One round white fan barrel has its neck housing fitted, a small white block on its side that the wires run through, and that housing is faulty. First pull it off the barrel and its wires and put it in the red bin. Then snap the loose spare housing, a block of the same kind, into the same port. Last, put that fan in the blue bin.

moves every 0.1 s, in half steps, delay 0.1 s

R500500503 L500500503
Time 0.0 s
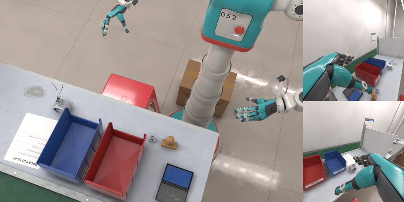C563 R474715425511568428402494480063t510492581i514569582m503570583r492570580l481569568e538693472 L572707353427556538563534570063t510508581i514431582m503430583r492430580l481431568e648678382

hold
Rr500493501l500499501
Ri501500500m501500500r500472496l501484505
Ri502500500r501460481l504464497
Rm501500500r502465465l505459479
Rm501500500r502482467l504473470
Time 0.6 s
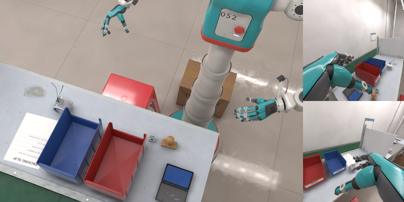C563 R474715425511568428402494480063t510492581i515569582m503570583r492536571l484543571e538693472 L572707353427556538563534570063t510508581i514431582m503430583r492430580l481431568e648678382

Rr501496480l501492475
Rr500500494l500500488
hold
Rl500499498 Lt500501500i500498500
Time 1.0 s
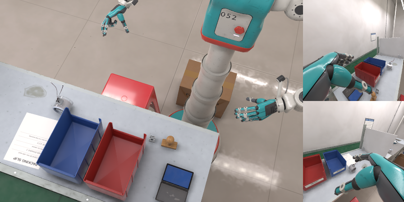C563 R474715425511568428402494480063t510492581i516569582m504570583r493526544l486526541e538693472 L572707353427556538563534570063t510508581i514431582m503430583r492430580l481431568e648678382

Rl500500499 Lt500505498i500493497m500496498r500498499
Rr500500499l500500499 Lt500511494i500488493m500490494r500493496l500496498
Lt499514491i500482488m500487492r500487492l499492494
Lt500512490i500488491m500488492r500486491l498488489
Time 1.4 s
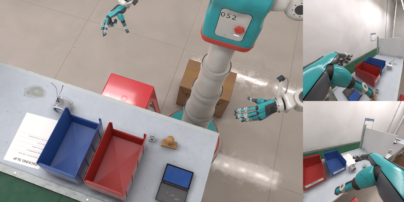C563 R474715425511568428402494480063t510492581i516569582m504570583r493526544l486526540e538693472 L572707353427556538563534570063t510517577i514421577m503422578r492424577l481429566e648678382

Lt500508493i500491493m500490493l498488488
Li500495494r500493495
Li500496495
Lr500498498
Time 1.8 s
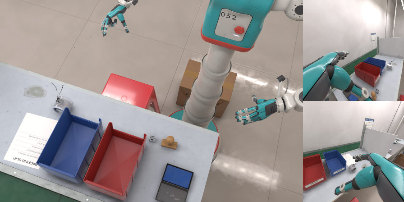C563 R474715425511568428402494480063t510492581i516569582m504570583r493526543l486526540e538693472 L572707353427556538563534570063t510525570i514413572m502412571r492412569l480418555e648678382

hold
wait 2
R483496492501504499500t500507501i500493501m500495500 L491486497504500510500
R464492482503508497500 L480472495509500522500
R449490476503512494500i500494500m500495500 L470460491515500534500
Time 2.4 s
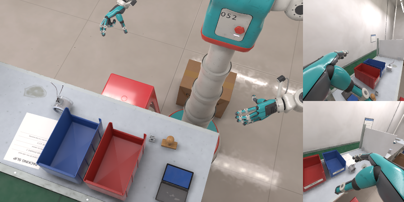C563 R471715424510569428402495482058t510497582i516564583m504566583r493526543l486526540e534694472 L570704352423549540560536571063t510525570i514412571m503412571r492412568l480417555e647680382

R437488473504516493500t500504500i500496500m500495500 L463454489519500541500
R429486467505518491500t500503500m500495500 L457446490521500548500
R423484465507520493500t500506500i500497500m500497500 L455444490522500552500
R419484461507520493500t501522498i499489500m500489499r500500499l500500499 L455442490524500553500
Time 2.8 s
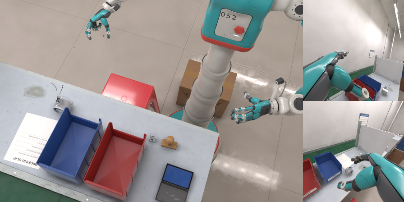C563 R457712416505571430400501494049t510502582i516560583m504561583r493526543l486526540e519696468 L561693350412516545547543577063t510525570i514412571m503412571r492412568l480417555e639690382

R416482461507522490500t500510500i500496500m500495500r500501500 L455442490524500553500i500499498
R416482461507522490500t500496500i500502500m500501500r500500501l501500500 L456442491524500550500
R419482461507520490500r500500501 L455442492524500550500
R423484462507520493500m500504500 L455442492524500553500
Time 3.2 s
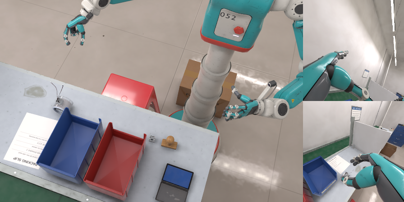C563 R441709408501574433401508508038t510509583i516557583m504557583r493527543l486526539e506695460 L553682347413480545532545583063t510525570i514412571m503412571r492412568l480417555e629698381

R429484465507520493500 L456442491524498553500
R436484469506516494500 L457444492522498549500
R444484471506514494500 L460448492521500545500
R451486475504514496500 L467456494518500539500
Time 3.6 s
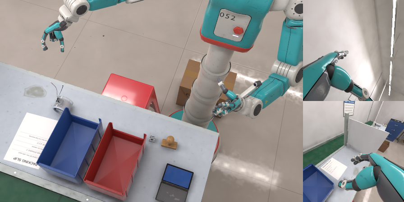C563 R424706400496578437403513522047t510503582i516559583m504560583r493526544l486526539e489686446 L542668344429440537514539591063t510525570i514412571m503412571r492412568l480417555e606706383

R457488478504512496500t500499500 L472462495515500534500
R466488484503510497500 L479468496512500528500
R473490488503508497500 L486476497509500520500
R487492493 L494486500506500511500
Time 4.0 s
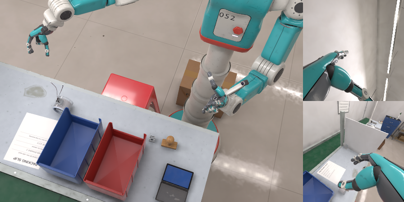C563 R415705395494579439406515530048t510502582i516559583m504560583r493526544l486526539e483680436 L537661343443424531507533594063t510525570i514412571m503412571r492412568l480417555e594705385

R501496499500502500500
hold
hold
R506498503
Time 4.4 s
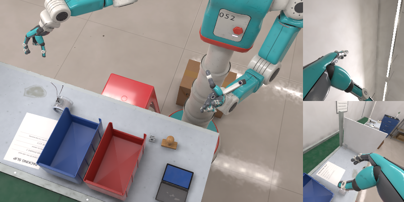C563 R415704395493579440406515531048t510502582i516559583m504560583r493526544l486526539e483679435 L536660343445422530506532594063t510525570i514411571m503412571r492412568l480417555e593705385

hold
hold
hold
hold
R510496504 L506498503i500500499
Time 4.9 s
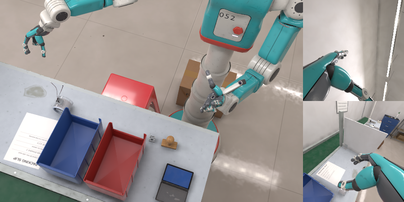C563 R414704395493579440406515530048t510502582i516559583m504560583r493526544l486526539e483679435 L536660343445422530506532594063t510525570i514411570m503412571r492412568l480417555e593705385

R511494505 L507498504i500500499
R510496504 L507498504i500499499
hold
hold
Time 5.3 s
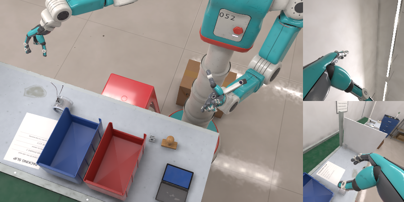C563 R415704395493579440406515530048t510502582i516559583m504560583r493526544l486526539e483679436 L537660343445422530506532594063t510525570i514412571m503412571r492412568l480417555e593705385

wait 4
R506498503 L504500501
R506504503e500506494 L504506501e499504496
R506514503e498518493 L504514501e500514492
R506524503e500530492 L503524503e501524490
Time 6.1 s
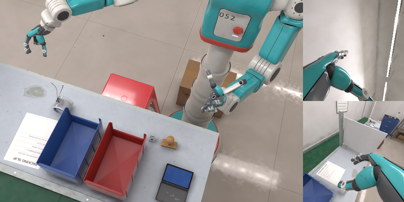C563 R415705395493579440406515530048t510502582i516559583m504560583r493526544l486526539e483681436 L537661343445422530506532594063t510525570i514411570m503412571r492412568l480417555e593707385

R506534503e500538492 L504534501e501534490
R506542503e500544492 L504542501e503538491
R506548503e501548490 L503550503e503540491
R506550503e501546490 L503550503e501540493
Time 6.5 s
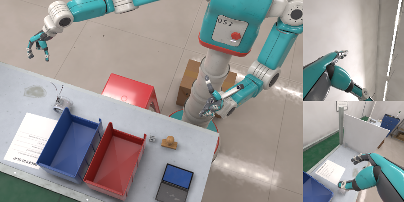C563 R415713395494579440406515530048t510502582i516559583m504560583r493526544l486526539e484690435 L537669343445422530506532594063t510525570i514411570m503412571r492412568l480417555e595715383

R504544501e500544492 L504546501e500540494
R504540501e498542493 L504540501e498540493
R506538503e498544493 L504540501e500540492
R506540503e500544494 L504542501e500540494
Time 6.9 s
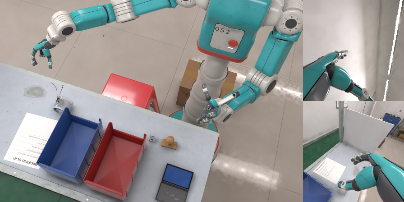C563 R415722395493579440406515530048t510502582i516559583m504560583r493526544l486526539e484698434 L537678343445422530506532594063t510525570i514411570m503412571r492412568l480417555e595721383

R506538503e498542493 L503540503e498540493
R504538501e498542493 L503538503e498540493
R504540501e498542493 L503540503e498542493
R506544503e500544494 L504544501e499542496
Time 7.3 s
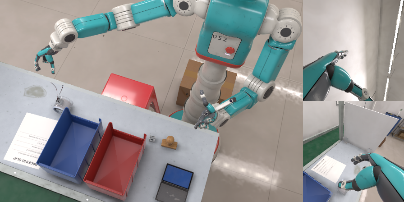C563 R415731395494579440406515530048t510502582i516559583m504560583r493526544l486526539e484707434 L537687343445422530506532594063t510525570i514411570m503412571r492412568l480417555e596730382

R506542503e500544494 L504542501e499540496
R504538501e498542493 L504540501e500540494
R504536501e497542494 L503538503e498542493
R506540503e497544494 L501540501e498542493
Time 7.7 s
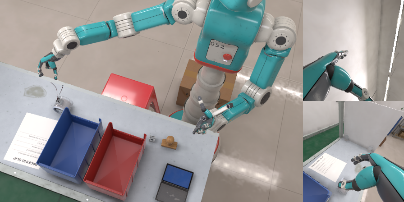C563 R415741395493579440406515530048t510502582i516559583m504560583r493526544l486526539e484719434 L537697343445422530506532594063t510525570i514411570m503412571r492412568l480417555e597741381

R506542503e500544494 L503542500e497542494
R504540501e498542493 L504540501e499542496
R504538501e498542493 L504540501e500542494
R504538501e498544493 L503540503e500542494
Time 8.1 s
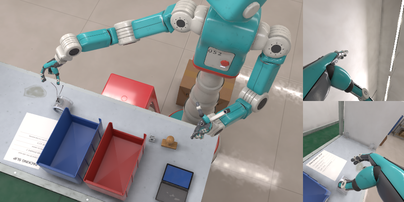C563 R415750395494579440406515530048t510502582i516559583m504560583r493526544l486526539e484728433 L537706343445422530506532594063t510525570i514411570m503412571r492412568l480417555e597750381

R504542501e498544493 L503542503e500542494
R506540503e498544493 L503542503e500542494
R506538503e500544494 L504540501e500542494
R504538501e498542493 L504540501e500542494
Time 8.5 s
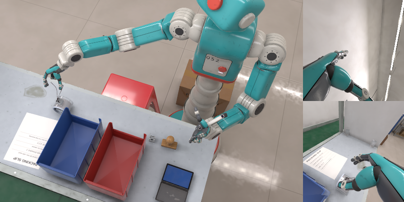C563 R415758395494579440406515530048t510502582i516559583m504560583r493526544l486526539e484736433 L537714343445422530506532594063t510525570i514411570m503412571r492412568l480417555e597757380

R504540501e498542493 L503540503e500542492
R504538501e498544493 L503538503e500542492
R504534501e498544493 L504532501e500542492
R503524503e497538492 L504526501e497536492
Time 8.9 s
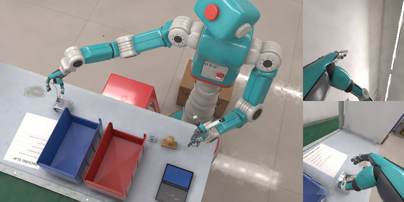C563 R416767395494579440406515530048t510502582i516559583m504560583r493526544l486526539e484747432 L537723343445422530506532594063t510525570i514411570m503412571r492412568l480417555e598768379

R503514503e498524493 L503516503e498522493
Re498510493 Le498508493
R506500503
hold
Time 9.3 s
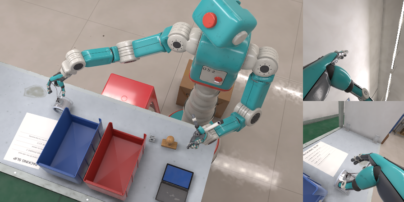C563 R415770395493579440406515530048t510502582i516559583m504560583r493526544l486526539e484751431 L537726343445422530506532594063t510525570i514411570m503412571r492412568l480417555e598772378

R504500501
hold
hold
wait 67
R503520506t500503500i500496500m500495500
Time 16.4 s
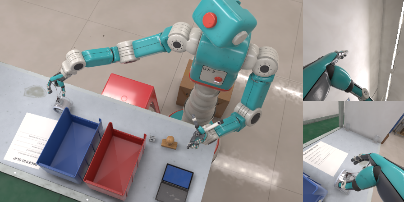C563 R415770395493579440406515530048t510502582i516559583m504560583r493526544l486526539e484751431 L537726343445422530506532594063t510525570i514411570m503412571r492412568l480417555e599772378

R500542508501502501500
R499550510501504501500t500503500m500495500
R500548508501504501500t500503500i500498500
R501542504t500503500m500498500
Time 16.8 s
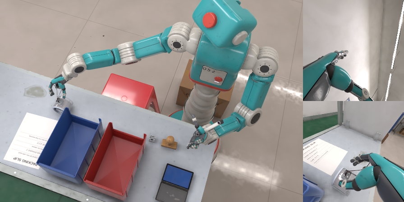C563 R415778397492580440406515532041t510504582i516556583m504555583r493526544l486526539e486753430 L537726343445422530506532594063t510525570i514411570m503412571r492412568l480417555e599772378

R501534499t501519497i499490499m500491498r500500499l500500499
R501528496501500501500t500506499i500497499m500496499l499500500
R503524494t500498500i500501500m500502500r500501500
R506514497t499491501r500500501l500500501
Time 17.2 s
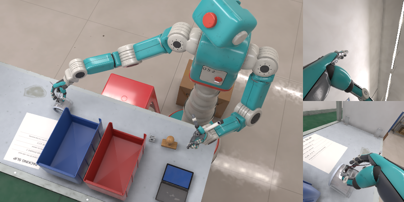C563 R414786396491580441406514533024t511515581i515550582m504549582r493526543l486525539e486754428 L537726343445422530506532594063t510525570i514411570m503412571r492412568l480417555e599772378

R506504500
Rl501500500
hold
hold
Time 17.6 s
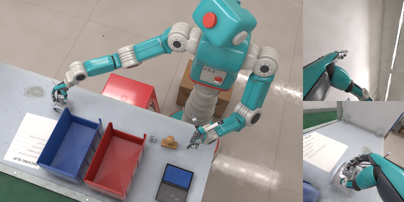C563 R414788396491580441406514533037t510507582i515554583m504554582r494526544l486526540e486754428 L537726343445422530506532594063t510525570i514411570m503412571r492412568l480417555e599772378

hold
hold
R501496501
hold
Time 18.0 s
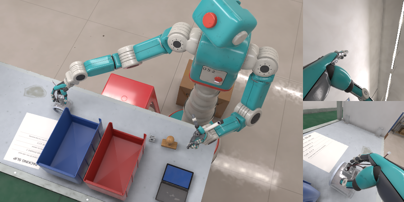C563 R414787396491580441406514533037t510507582i515554583m504554582r494526544l486525539e486754428 L537726343445422530506532594063t510525570i514411570m503412571r492412568l480417555e599772378

hold
hold
hold
hold
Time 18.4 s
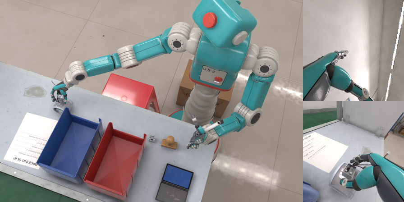C563 R414787396491580441406514533037t510507582i515554583m504554582r494526544l486525539e486753427 L537726343445422530506532594063t510525570i514411570m503412571r492412568l480417555e599772378

hold
hold
hold
hold
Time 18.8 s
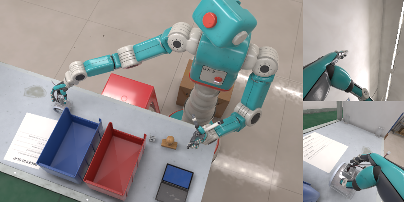C563 R414787396491580441406514533037t510507582i515554583m504554582r494526544l486525539e486753427 L537726343445422530506532594063t510525570i514411570m503412571r492412568l480417555e599772378

hold
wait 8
Rt500501500i500499500m500499501
Rt500512500i500488500m500488501
Rm500488500
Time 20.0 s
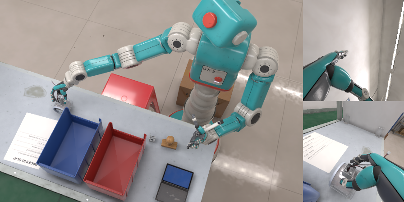C563 R414787396491580441406514533036t510508582i515554583m504554583r494526544l486525539e486753427 L537726343445422530506532594063t510525570i514411570m503412571r492412568l480417555e599772378

Rt500507499i500497499m500497499r500500499
Rt500502499i500498499m500497499
Rt501511497i499493498m500493498
Rt502517495i499489498m499489497r500500498l500500498
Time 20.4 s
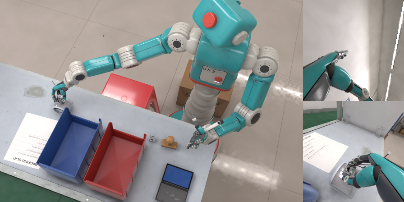C563 R414787396491580441406514533022t510515582i516547583m504547583r494526543l486525539e486753427 L537726343445422530506532594063t510525570i514411570m503412571r492412568l480417555e599772378

Ri499490498
Rr500500498
Rr500500498l501500498
hold
